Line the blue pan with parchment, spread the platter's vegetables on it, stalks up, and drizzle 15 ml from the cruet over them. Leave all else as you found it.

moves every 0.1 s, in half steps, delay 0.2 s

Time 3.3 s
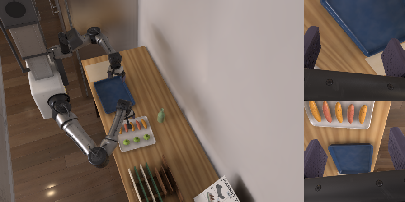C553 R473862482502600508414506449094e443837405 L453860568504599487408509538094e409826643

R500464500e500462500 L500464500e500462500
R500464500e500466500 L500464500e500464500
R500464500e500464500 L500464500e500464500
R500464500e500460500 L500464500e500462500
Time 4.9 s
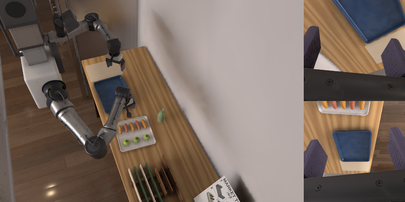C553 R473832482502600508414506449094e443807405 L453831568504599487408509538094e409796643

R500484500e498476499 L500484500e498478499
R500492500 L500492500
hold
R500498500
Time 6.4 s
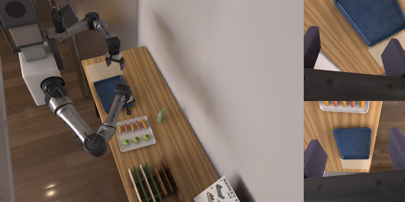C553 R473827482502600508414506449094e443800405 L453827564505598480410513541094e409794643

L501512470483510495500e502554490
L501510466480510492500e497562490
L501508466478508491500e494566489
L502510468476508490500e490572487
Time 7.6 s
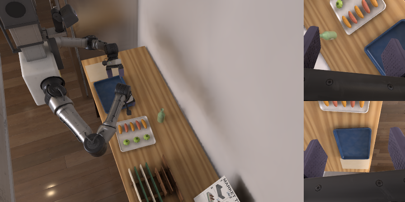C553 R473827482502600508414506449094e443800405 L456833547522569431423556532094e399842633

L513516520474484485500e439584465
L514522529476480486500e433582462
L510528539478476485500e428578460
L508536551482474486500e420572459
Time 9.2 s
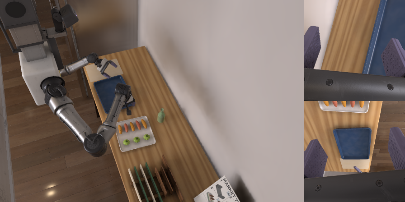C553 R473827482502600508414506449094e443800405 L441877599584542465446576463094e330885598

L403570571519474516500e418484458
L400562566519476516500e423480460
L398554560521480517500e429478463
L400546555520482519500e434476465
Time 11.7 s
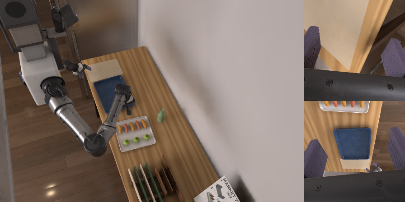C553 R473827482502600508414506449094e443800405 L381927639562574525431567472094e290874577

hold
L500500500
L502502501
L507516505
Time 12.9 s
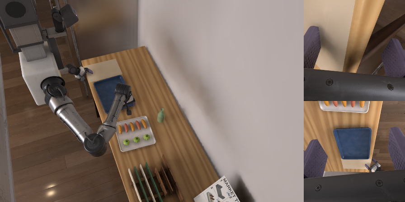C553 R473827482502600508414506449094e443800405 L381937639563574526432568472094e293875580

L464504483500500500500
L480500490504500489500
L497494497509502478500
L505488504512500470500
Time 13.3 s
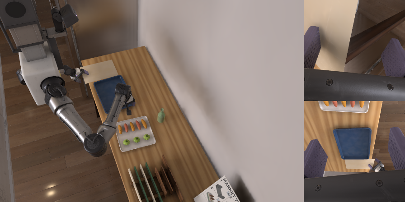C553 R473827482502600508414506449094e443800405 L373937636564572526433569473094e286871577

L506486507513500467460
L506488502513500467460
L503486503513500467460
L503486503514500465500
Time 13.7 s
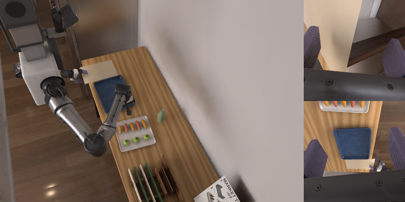C553 R473827482502600508414506449094e443800405 L374935636578553532450585480094e278866588

L503486503514500465460
L504486500513500467460
L504486500513500468460
L504488500511500472461
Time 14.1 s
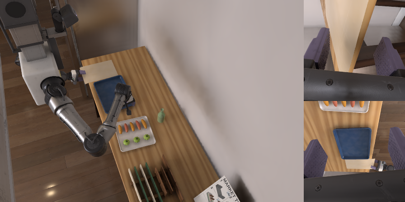C553 R473827482502600508414506449094e443800405 L375931637590525537477597491059e278860611

L504490501508500480500
L502494501504502489500
hold
L500500500500500500500
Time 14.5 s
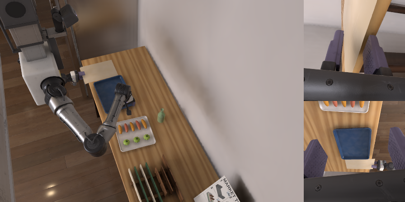C553 R473827482502600508414506449094e443800405 L376929637592509537491600497028e281862613

L501500498500498500480
hold
hold
L499500502
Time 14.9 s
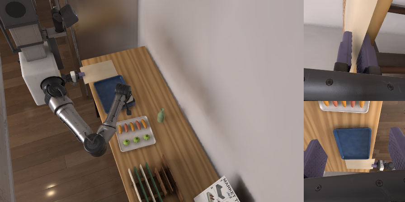C553 R473827482502600508414506449094e443800405 L376929637592509537492600497007e281862613

hold
hold
hold
L506476502496500509500
L511450504493500517500
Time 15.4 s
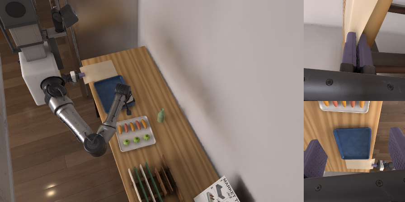C553 R473827482502600508414506449094e443800405 L376929637592509538492600497002e281862613

L515434506491500522500
L519428506491500522500
L526420504492502520500
L531418504493504519500
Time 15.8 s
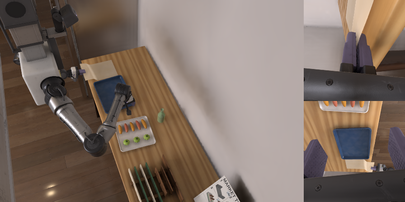C553 R473827482502600508414506449094e443800405 L378918638590523537479597492002e275858610

L532416500495514513500e520536398
L538418498499526508500e509508499
L543412506503532508500e505498556
L551408503502532505500e513500570
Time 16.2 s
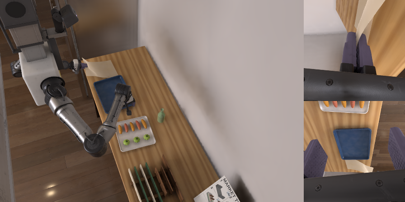C553 R474827481502600508414506449094e443800405 L385901638589535529467594489002e274863587

L553410496500530504500e521502577
L555408498500528504500e526500590
L554408500503528503500e532494601
L552406499503530503500e540486609
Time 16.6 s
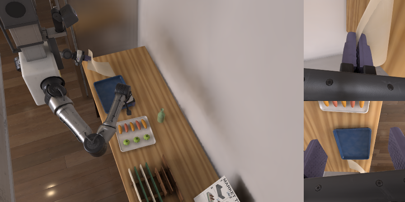C553 R473827482502600508414506449094e443800405 L396881639592538509462592499002e277863601

L553410491500532504500
L557414482500532504500
L561426466502534505500
L562440447502534505500
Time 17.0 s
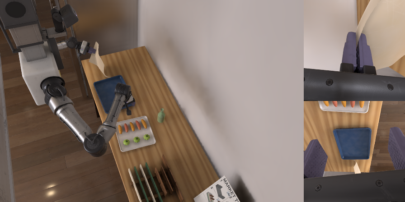C553 R473827482502600508414506449094e443800405 L409859637590542486459591510002e289859629

L558458431502534505500
L555476417502536505500
L554492408501534503500
L552500402501532503500
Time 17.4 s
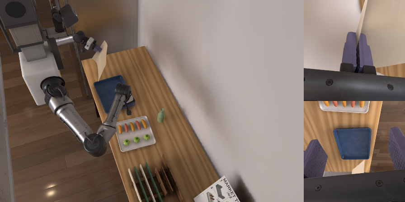C553 R473827482502600508414506449094e443800405 L420849625583546467459589521002e303857643

L549504401500530504500e600532493
L549506401500530504500
L550506402500530504500
L549506401503530503500
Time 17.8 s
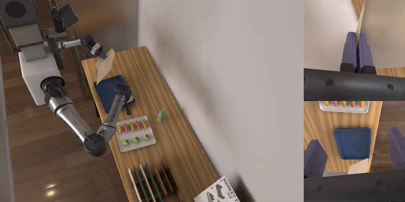C553 R473827482502600508414506449094e443800405 L431849605571548450463587531002e323861646

L548506403503530503500
L548506403500528504500
L546504408500528504500
L543504414500526504500
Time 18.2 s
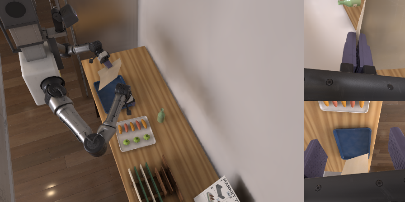C553 R473827482502600508414506449094e443800405 L442851583557551436468586540002e346866641

L537504424501522503500
L531502435501520503500
L525502448501516503500
L522502457501514503500
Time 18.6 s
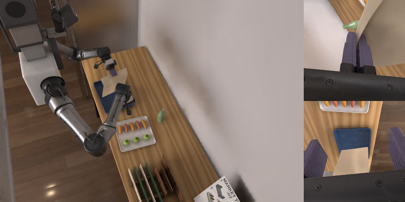C553 R473827482502600508414506449094e443800405 L451852565543553427474585546002e365867633

L516502465502510501500
L512500477500506500500
L507500488500504500500
hold
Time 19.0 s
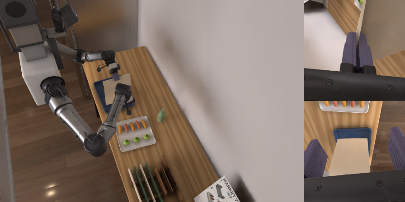C553 R473827482502600508414506449094e443800405 L455852557535554424477584549002e375866627

L500500500
hold
hold
hold
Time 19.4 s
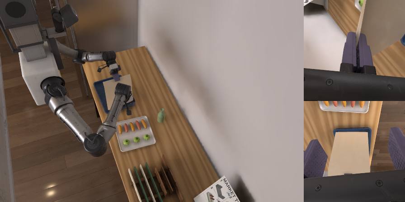C553 R473827482502600508414506449094e443800405 L456852556534554423478584550002e377866626

hold
L500502500
L500518500
L500536500
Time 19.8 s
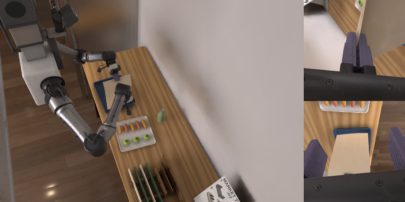C553 R473827482502600508414506449094e443800405 L455852556534554423478584550002e377866626

L498540499
L497534503
L493528519
L483530536e464508514
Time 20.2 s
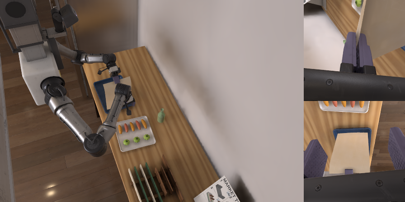C553 R473827482502600508414506449094e443800405 L455859556534554423478584549002e374868625

L476538553
L472548560
L473554562
L474558559
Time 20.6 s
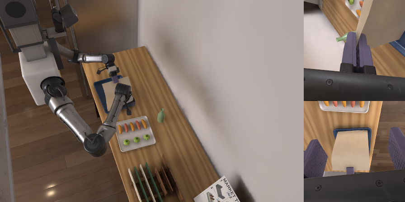C553 R473827482502600508414506449094e443800405 L452866564534554423478584550002e366869628

L475560557
L473558556
L472560558
L475560557
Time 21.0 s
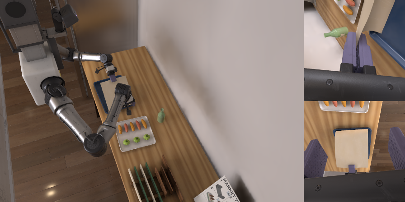C553 R473827482502600508414506449094e443800405 L446879577534554423478584549002e354869634

L475560557
L475562557
L476564555
L477566551
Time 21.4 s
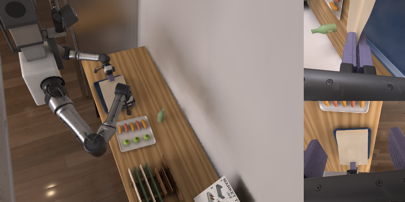C553 R473827482502600508414506449094e443800405 L440892590534554423478584549002e344869637

L477566551
L476566549
L477568547
L481570542
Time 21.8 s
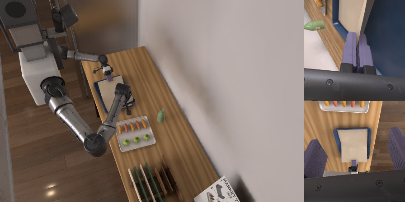C553 R473827482502600508414506449094e443800405 L435906601534554423478584549002e339869638

L487560533
L490544524
L494524515
L498508506
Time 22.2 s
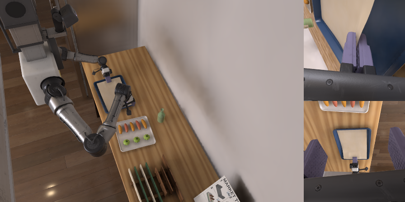C553 R473827482502600508414506449094e443800405 L431920609534554423478584549002e338870636

hold
hold
hold
hold
L500500500500500500520
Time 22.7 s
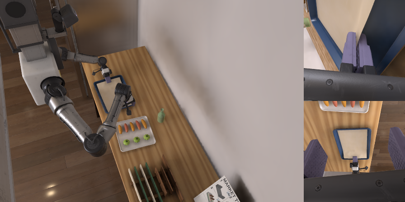C553 R473827482502600508414506449094e443800405 L431922610534554423478584550002e338870636

hold
hold
hold
hold
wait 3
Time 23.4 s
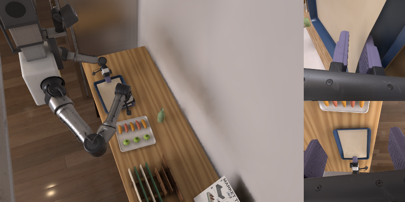C553 R473827482502600508414506449094e443800405 L431922610534554423478584550022e338870636

L499498504502500501500
L490486520506500502500
L482472538507498505500
L479458546505496509500
L484444541504494512500
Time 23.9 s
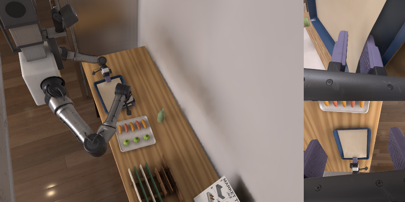C553 R473827482502600508414506449094e443800405 L430921612534556424477583551022e337869637

L497426523496486520500
L509418506490480524513
L515440495488476525500
L516468491486472524500
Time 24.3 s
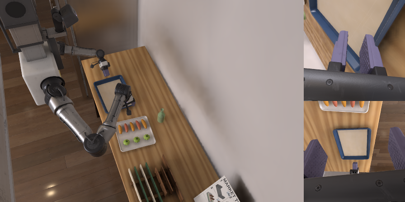C553 R473827482502600508414506449094e443800405 L427908620533561427466579551022e332863645

L520484489487472523500
L523486486487472523500
L526486484488472523500
L526486484488472523500
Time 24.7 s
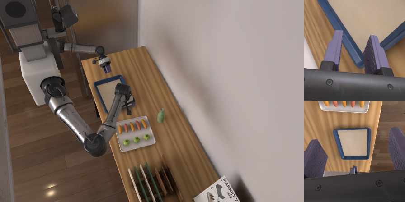C553 R473827482502600508414506449094e443800405 L430899618536560429443575534035e333861647

L526486483488472523500
L527488481488472523500
L526488483487472521500
L526488484488474519500
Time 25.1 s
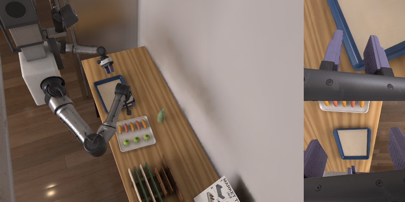C553 R473827482502600508414506449094e443800405 L436896615540561431425565514035e336862647

L520492487491480516500
L515494491495486513500
L506498496497492507500
L503498499
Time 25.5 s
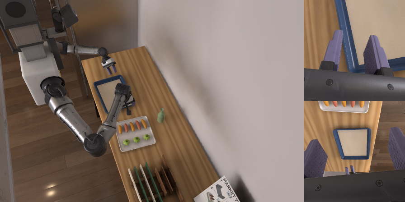C553 R473827482502600508414506449094e443800405 L441894611544561434416554494035e339863645

L500500500
hold
B500499500
B500493497
B500483492
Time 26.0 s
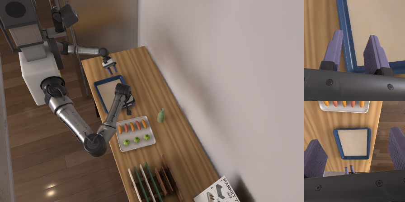C553 R473827482502600508414506449094e443800405 L442894611544562435414551490035e340863645

B500471486
B500459481
B501450477
B502443474
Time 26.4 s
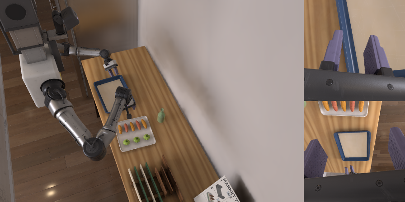C553 R475827474502600508413506451094e442800396 L446894603542562434414551492035e345863639

B504438472
B505435471
B506435470
B508437470
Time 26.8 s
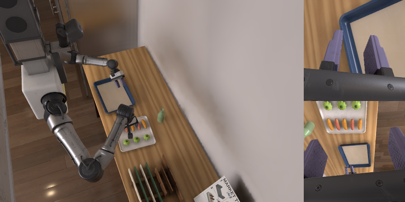C553 R481827437503600508409506459094e442800359 L464894569536562430414551500035e369863610

B508442472
B508448475
B509455478
B508464482
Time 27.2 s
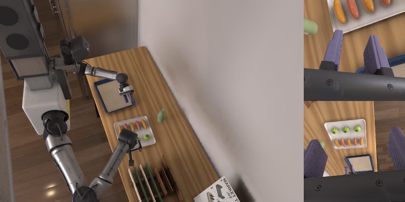C553 R485827406504600508406506466094e440800335 L479894538531562428414551507035e384863590

B506474487
B503485493
hold
hold
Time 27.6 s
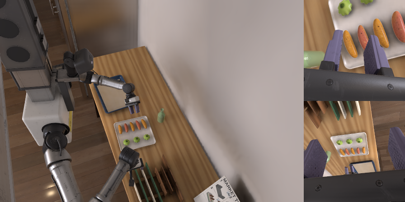C553 R488827384504600507404506472094e439800316 L488894516527562426415551511035e397863574

hold
hold
hold
hold
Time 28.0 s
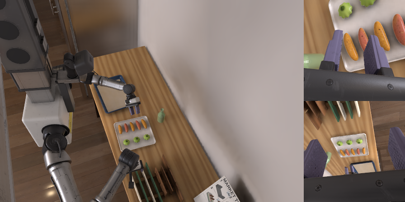C553 R487827383504600508404506472094e439800315 L489894515527562426415551512035e398863573

hold
L502508500497492508500
L506516501494482517500
L508522499493476523500
